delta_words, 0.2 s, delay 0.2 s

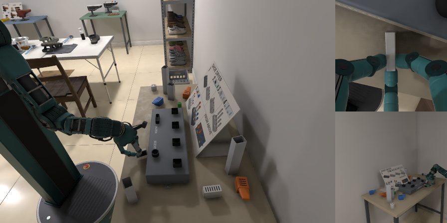R -175 646 531, 25 97 -1, -19 4 -98, 9, tips 0 -14 152, 12 7 152, -10 6 152. Base. Camera 689, -3 62 78, 100 6 0

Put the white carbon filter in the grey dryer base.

R right 4 up 16 away 9 tipnear 8 ccw 16 tipright 6 close 9t500509496i487492493m510494494
